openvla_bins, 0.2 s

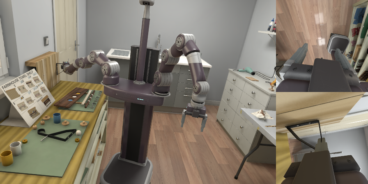R -723 -271 1925, -50 -37 78, 11 -93 -36, 2. L 292 187 1063, -10 93 36, -96 -19 22, 94. Base. Camera 739, 10 -93 -37

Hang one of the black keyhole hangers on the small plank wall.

125 129 128 128 128 128 0 128 128 128 128 128 128 255 128 128 128
